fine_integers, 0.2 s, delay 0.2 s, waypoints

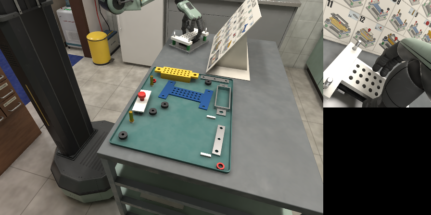R 496 455 943, 0 -1 -100, 93 -37 0, 62, tips 19 15 149, 31 96 150, 8 96 150, -13 50 73. Camera 703 -604 1370, -24 70 -68, 94 34 1
49559,45476,94350,25951,17562,-128,6248,1912,1454,14884,3090,9598,14982,788,9627,14954,-1332,5045,7319

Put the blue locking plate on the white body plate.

49559,45485,94564,25951,17561,-129,6310,1917,1524,14885,3088,9630,14983,783,9647,14951,-1331,4888,7879
